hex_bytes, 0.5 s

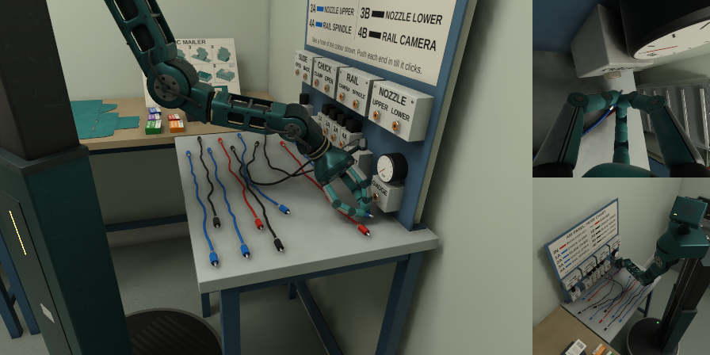R 222 406 654, 57 60 -57, -40 -40 -82, 0, tips 0 -11 149, 0 0 144, -10 6 151. Base. Camera 444, 1 46 89, 100 -2 0

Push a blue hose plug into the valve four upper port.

7109B3434B2B99954BCEE800800800800800800800800800800800800
